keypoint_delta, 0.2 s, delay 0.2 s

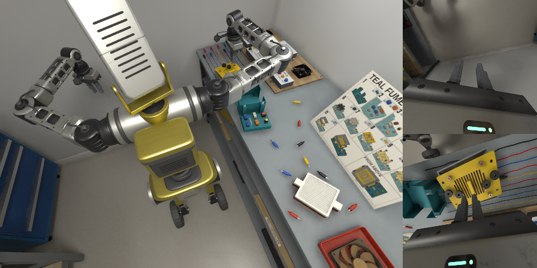R 106 643 894, 0 100 0, -29 0 96, 11. L -615 643 736, 0 100 0, -99 0 14, 30. Base. Camera 1640, -9 83 55, 99 10 0

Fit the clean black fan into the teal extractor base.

R500500499501499500501499500 L500499499 B453500499
